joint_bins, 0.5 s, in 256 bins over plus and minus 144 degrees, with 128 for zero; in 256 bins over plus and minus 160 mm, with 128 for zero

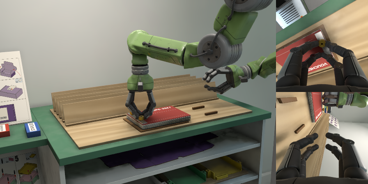R joints 14 -22 46 42 -132 101 33, 445 -37 931, 26 94 -21, 1 22 98, 19, tips 18 -17 147, 18 17 147, -18 17 147, -18 -18 147. L joints 21 -25 40 82 140 119 1, 375 310 875, 0 0 -100, 46 89 0, 13, tips 19 14 146, 18 -15 145, -18 -6 145, -18 4 146. Torso joints 848. Base. Camera -650 799 1257, 88 -41 -25, -43 -90 -3

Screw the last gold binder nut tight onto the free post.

128 128 128 128 128 128 128 38 128 128 128 128 128 128 128 128 128 128 128 128 128 122 134 127 129 126 74 0 128 128 128 128 128 128 128 128 128 128 128 128 128 128 128 128
